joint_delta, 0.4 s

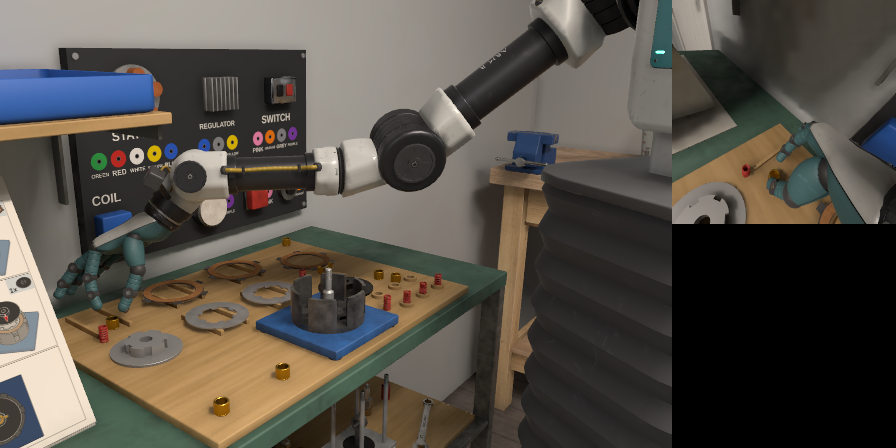R joints 40 20 47 25 -47 21, 647 -414 50, 20 34 -92, 86 -51 0, 61, tips 19 27 125, 21 66 126, 4 139 114, -16 134 108, -35 118 91. Torso joints 437. Base. Camera 650 473 405, -36 -89 -27, -93 37 1

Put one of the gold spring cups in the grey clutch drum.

R502496483492516503501t500500500i500500500m500500500r500500500l500500500 B500500500
